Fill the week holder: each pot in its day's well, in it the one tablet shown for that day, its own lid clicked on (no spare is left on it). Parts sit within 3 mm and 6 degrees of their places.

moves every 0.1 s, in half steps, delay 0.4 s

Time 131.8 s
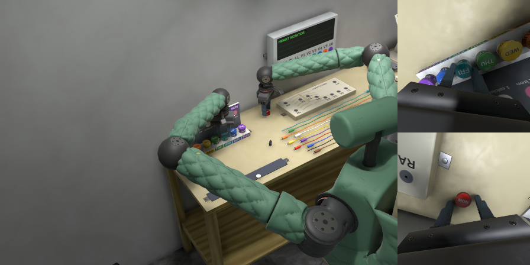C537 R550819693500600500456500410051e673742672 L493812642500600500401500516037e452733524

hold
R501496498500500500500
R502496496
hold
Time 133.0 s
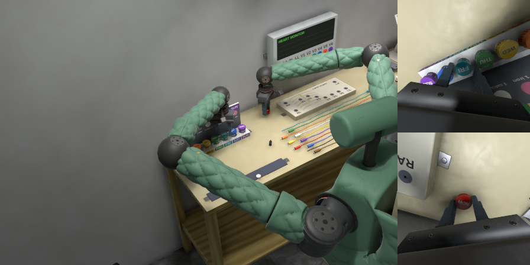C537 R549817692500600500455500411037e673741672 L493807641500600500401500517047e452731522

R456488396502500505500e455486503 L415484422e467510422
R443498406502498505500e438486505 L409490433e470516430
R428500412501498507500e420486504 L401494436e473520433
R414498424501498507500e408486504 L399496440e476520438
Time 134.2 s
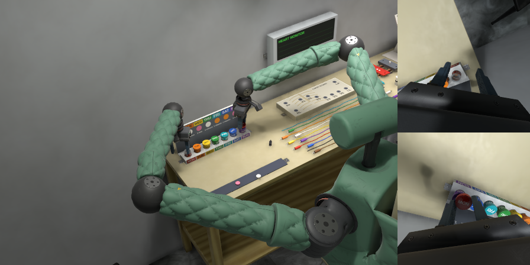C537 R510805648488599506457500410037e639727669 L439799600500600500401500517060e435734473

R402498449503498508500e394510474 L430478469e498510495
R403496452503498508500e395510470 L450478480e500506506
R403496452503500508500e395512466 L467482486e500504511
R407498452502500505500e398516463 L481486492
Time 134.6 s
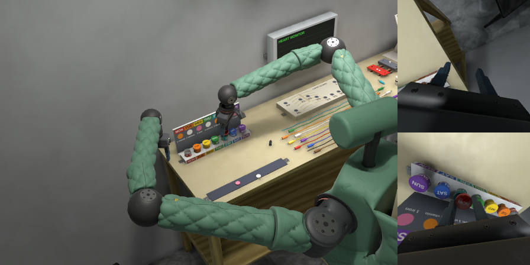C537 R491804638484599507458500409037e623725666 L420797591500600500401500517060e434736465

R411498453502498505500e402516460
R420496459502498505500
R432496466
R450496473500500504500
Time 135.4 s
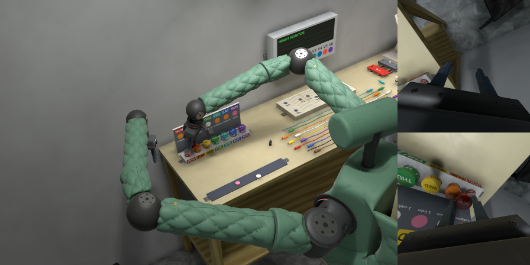C537 R454805619478597510460501408037e587726652 L409793586500600500401500517060e434735461

R503504499
hold
R504498502
hold
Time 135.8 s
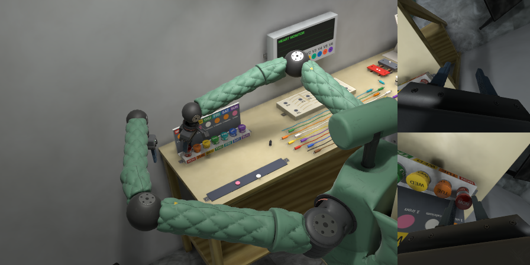C537 R450806617477597510460500408037e582727649 L409793586500600500401500517060e434735462

hold
hold
hold
hold
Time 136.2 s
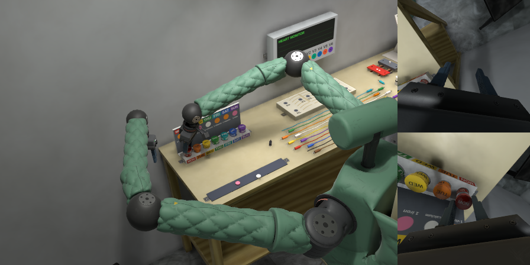C537 R450807618477597510460500408037e582728649 L409793586500600500401500517060e434735461

R506496500 L506496502
hold
R504498502
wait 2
R502504501
R500510500
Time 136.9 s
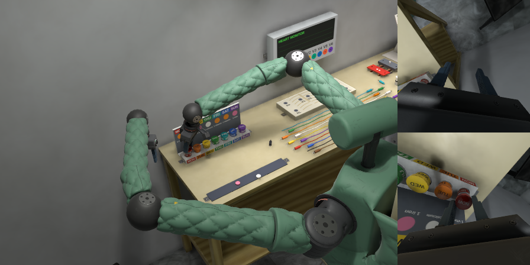C537 R450807618477597510460500408037e582728649 L410793587500600500401500517060e434735462

R497508503
R494504504501500498500
R497502503496500490500
R500504500490500477500
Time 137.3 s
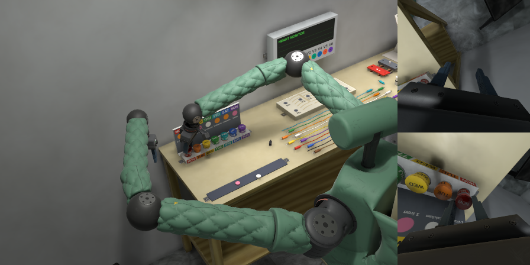C537 R450808618477597510460500408037e582729650 L410793587500600500401500517060e434735462

R503504499487500469500
R503506497485500468500
R504502500491500479500e459528479
R504500500497500492500
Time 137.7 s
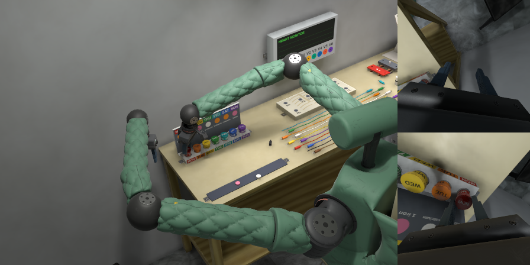C537 R449810619482598508460500408037e580730649 L410793587500600500401500517060e434735462

R504498500
hold
hold
R503508499
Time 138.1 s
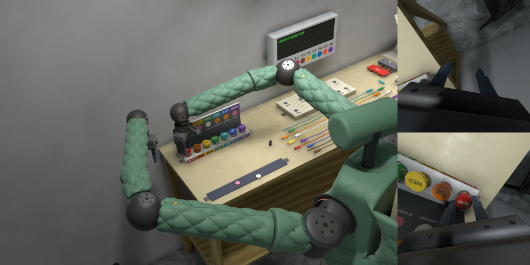C537 R449811618501600500460500408037e572735645 L409793587500600500401500517060e434735462

R503518499
R503524499
R503530499
R503532499
R503528499
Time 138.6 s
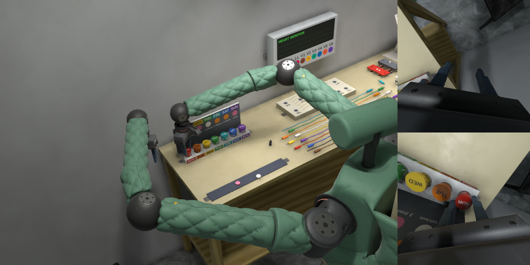C537 R449811618500600501460501408037e572735645 L410793587500600500401500517060e434735462

R503504499e487512495
R504484500e490502494
R504478500e491502494
R505476498e490502494
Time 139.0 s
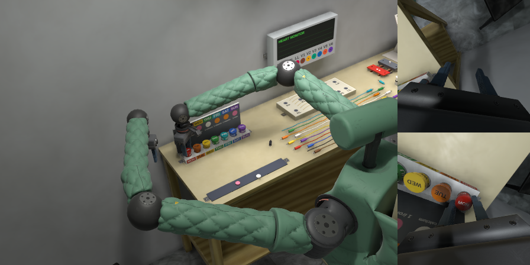C537 R449812618500600501460501408037e572736645 L410793587500600500401500517060e434736462

R505482498
L504494500
hold
hold
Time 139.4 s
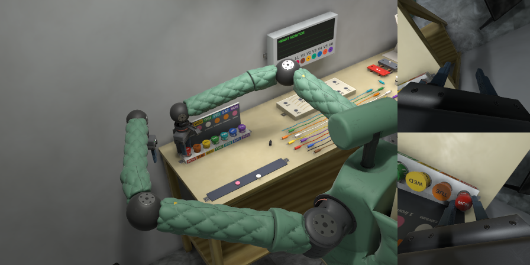C537 R449810618500600500460500408037e572734645 L409793587500600500401500517060e434736462

hold
hold
R503508499
R501518498
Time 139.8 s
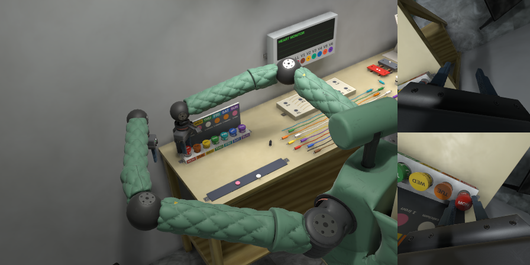C537 R449809618500600500460500408037e572733645 L410793587500600500401500517060e434735462

R501518498
R502506501500500500510
hold
hold
R503498499
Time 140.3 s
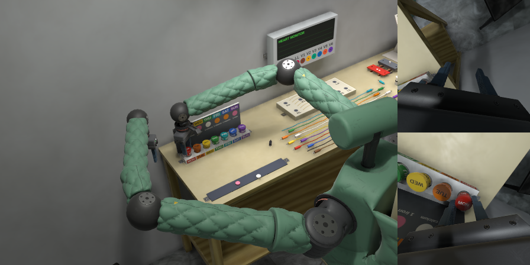C537 R449811618500600500460500408037e572734645 L410793587500600500401500517060e434735462

R503494499
R503478499
R504458495
R517440474e497480490
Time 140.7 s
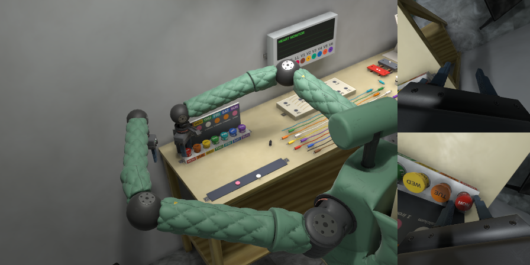C537 R449812618500600500460500408047e572735645 L410793587500600500401500517060e434735462

R529432451500500500525e503468488
R535432441e505466489
R535442441e504474491
R527456455e499482491
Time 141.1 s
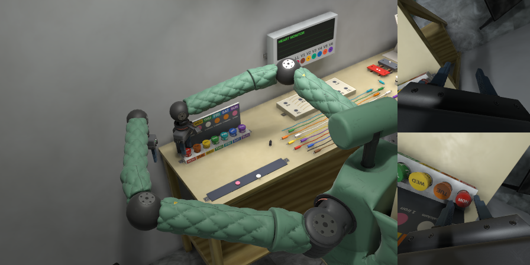C537 R449807617500600500460500408047e572734645 L410793587500600500401500517060e434735462

R520470467
R511484483
hold
hold
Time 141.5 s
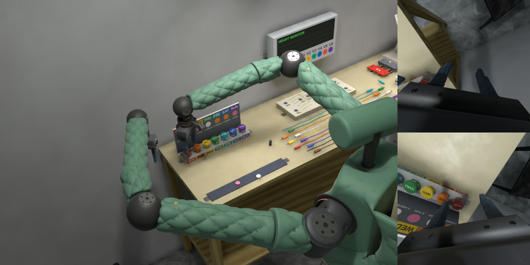C537 R456794605500600501460501408072e577722643 L410793587500600500401500517060e434735462

hold
hold
hold
hold
R502496501
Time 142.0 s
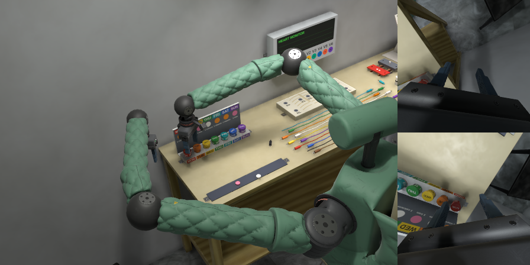C537 R457792603500600500460501408072e577721643 L410793587500600500401500517060e434735462

hold
hold
hold
hold
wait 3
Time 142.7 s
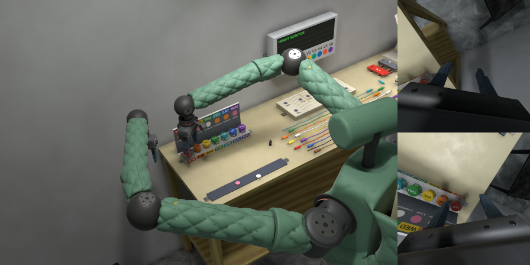C537 R457792603500600500460500408072e577721643 L410793587500600500401500517060e434735462

hold
hold
hold
hold
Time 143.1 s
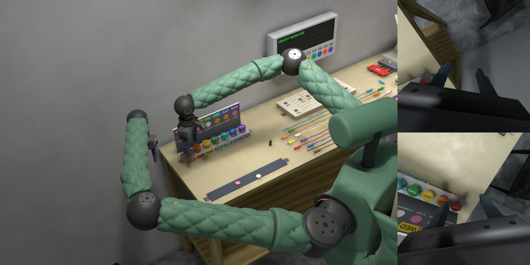C537 R457792603500600500460501408072e577721643 L410793587500600500401500517060e434735462

done
